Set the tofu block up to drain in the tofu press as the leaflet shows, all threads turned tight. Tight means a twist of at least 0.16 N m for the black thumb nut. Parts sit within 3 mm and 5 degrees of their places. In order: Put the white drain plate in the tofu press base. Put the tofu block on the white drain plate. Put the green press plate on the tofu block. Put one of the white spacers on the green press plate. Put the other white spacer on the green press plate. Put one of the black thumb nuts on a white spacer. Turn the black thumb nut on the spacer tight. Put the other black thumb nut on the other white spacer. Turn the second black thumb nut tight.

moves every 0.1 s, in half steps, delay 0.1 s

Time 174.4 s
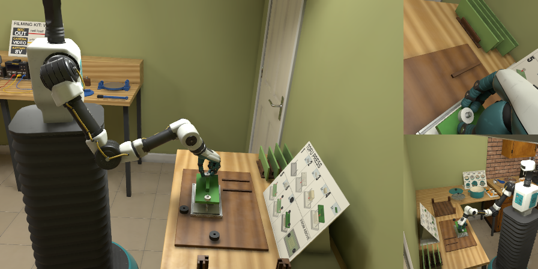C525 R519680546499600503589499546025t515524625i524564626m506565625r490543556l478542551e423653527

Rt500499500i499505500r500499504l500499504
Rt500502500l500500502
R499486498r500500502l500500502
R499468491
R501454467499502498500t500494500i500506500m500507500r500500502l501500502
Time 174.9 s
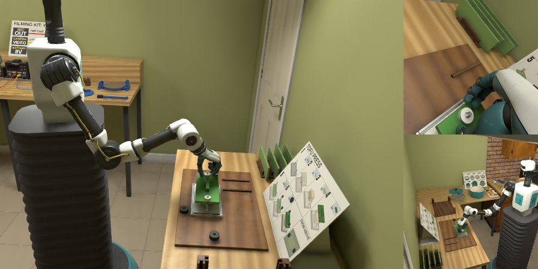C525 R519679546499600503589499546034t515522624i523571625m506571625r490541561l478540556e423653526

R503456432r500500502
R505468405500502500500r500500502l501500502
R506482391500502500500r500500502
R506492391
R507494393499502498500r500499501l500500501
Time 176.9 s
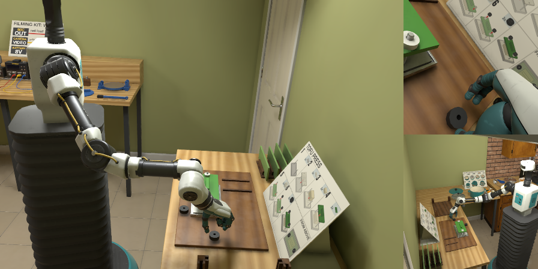C525 R526688472501600500592499540046t515516624i523577625m506578625r490540566l478540559e428632484

hold
hold
R497516502499500503500
R497534502
R498538504
R498528504t500505500i500495500m500495500
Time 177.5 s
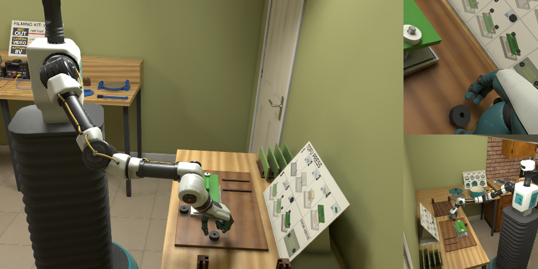C525 R526692472500600500592500540046t515516624i523577625m506578625r490540566l478540559e429632486

R497514502
Rt500505500i500495500m500495500
R497496502t500504500i500495500m500495500
Rt500504500i500495500m500495500
Rt500504500i500495500m500495500
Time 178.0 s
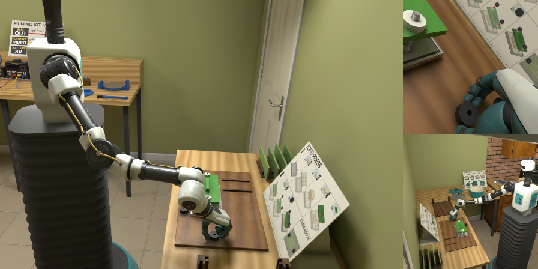C525 R526697472500600500592500540034t515522624i523571625m506571625r490540566l478540559e431633488

Rt500499500i501500500m500495500
Rt500503499i500498499m500499499
Rt501510498i499495499m500498499r500500499l501500499
Rt501515497i499493498m500497498r500500497l501500497
Rm500495499
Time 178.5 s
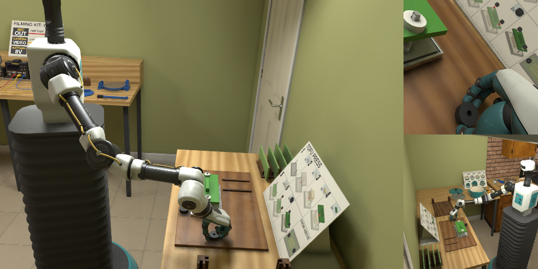C525 R526697472500600500592500540030t515523624i524568625m506568625r490540565l479540559e431633488

Rt500512498r500500497l501500497
R497494502r500500497l500500498
Rm500495498l500500498
R497494502t501512497i499493499r500500497l500500498
hold
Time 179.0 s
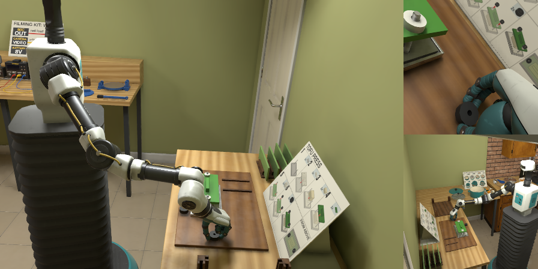C525 R526697472500600500592500540029t515524624i524568625m506567625r490540561l479540555e431633488

Rr500501497l500501498
hold
R497484502
R497462502r500501499l500501499
R498440504500488500500
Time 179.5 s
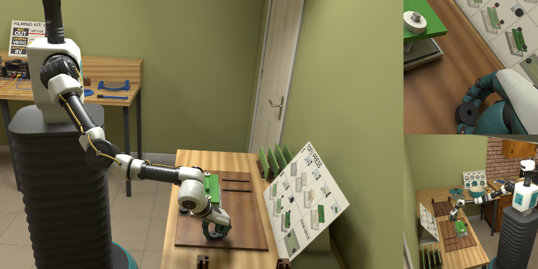C525 R526696472500600500592500540029t515524624i524568626m506567625r490541558l478541552e430633487

R496422505500468500500
R495414515500450500500t502513497r499501499l500500499
R492416526500438500500t502514497i499492498m500494498
R489428544501432502500t502516496i499491497m500493497r500501499
R486442562501430502500t502517496r500501499
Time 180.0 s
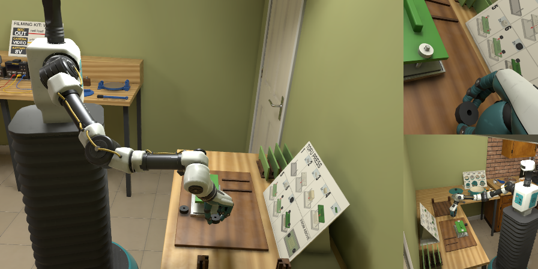C525 R525678475500600499575501566029t515524624i524568626m506567625r490542556l478541551e433626483

R484462578501430502500m500493498
R481478584501430502500
R479490585501430502500
R479498585501430502500
R482506574500436500500
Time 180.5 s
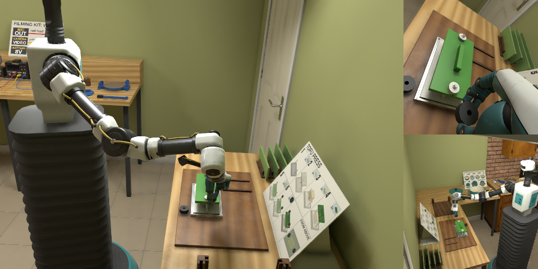C525 R522670492500600499523501597028t516524624i524568625m506567625r490543556l478541551e444622494

R485512561500448500500
R488512538501466502500t501514497i499492499m500495498
Rt501513497
Rt501512498i499493499m500496499
hold
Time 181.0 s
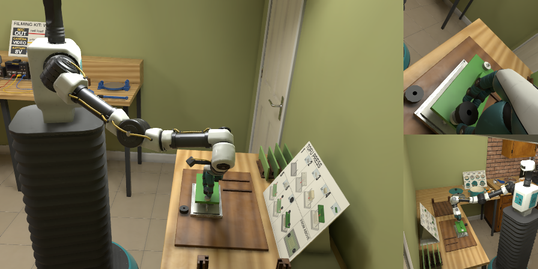C525 R519673505499600500484500599029t516524624i524568626m506567625r490543556l478541551e452619505

hold
R498498504499500503500
R499500506500500504500
R497500507
R495502503
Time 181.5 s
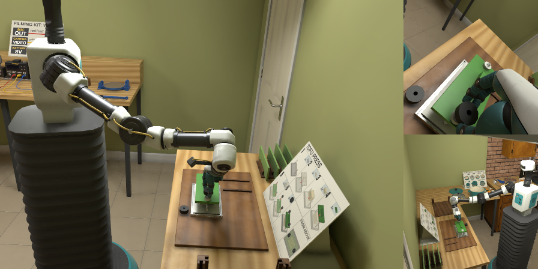C525 R520674505498600500485500599029t516524625i524568626m506568625r490543556l478541551e454616507

R494502501
R494502501
R495502503
R495500503
R495498503
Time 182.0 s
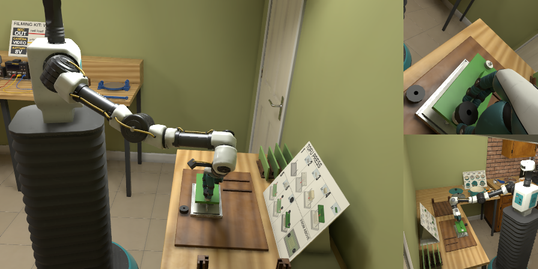C525 R520675505497600500485500599029t516524625i524568626m506568625r490543556l478541551e455614508

Rt501513497i499492498m499494498
Rt501515496i499491497m499493497
Rt501517495i498490497
hold
R497498502500508500500t501517496
R496496500500524500500
R496496500500534500500
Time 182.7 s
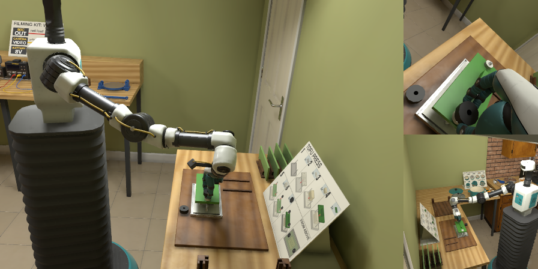C525 R520675505497600500489500599028t516524624i524568625m506567625r490543556l478541551e452618506

R496496500500538500500
R497498502500538500500
R496498500500540500500
R496498500499556498500
R497498499499578498500
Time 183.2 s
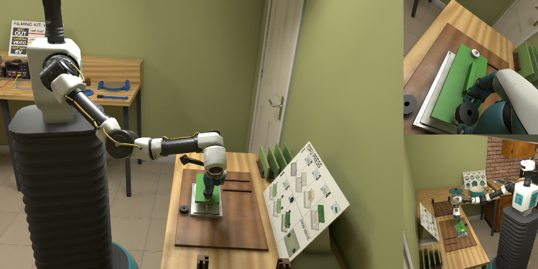C525 R519675505497600501518500598028t515524624i524568625m506567625r490543556l478541551e443628498

R496496500502592499500
R496498500502596499500
R496498500502596499500
R497498502501594497500
R497498502499596498500
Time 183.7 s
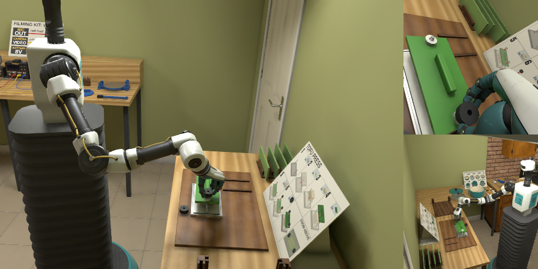C525 R519675505499600503586500551028t514525624i524568625m506568625r490543556l478541551e420640487

R495498503499602498500
R497498502500606500500
R497496502500610500500
R497496502499612498500
R497498502497612499500
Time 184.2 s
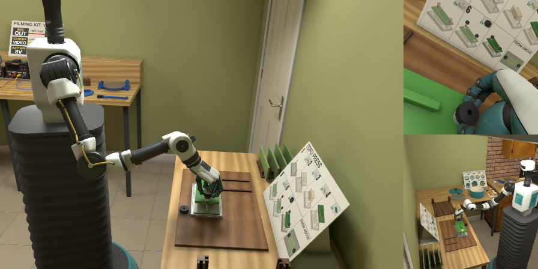C525 R519675505502600504593499463028t514525624i524568625m506568625r490543556l478541551e419652508

R496496505498610501500
R498496504498610501500t504516496
R498496504498610501500
R498496504498610501500
R498496504498610501500
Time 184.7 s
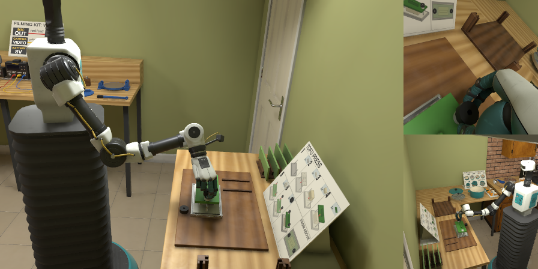C525 R519676505504600501522500402028t515525624i524568625m505568625r490543556l478541551e435645529

R498496504498602501500
R498496504500596500500
R498496504501572502500t501508498i499495499m500496499
R498494501503536505500t500499500i500499500m500499500
R498494501504492507500t500498500i500502500m500502500
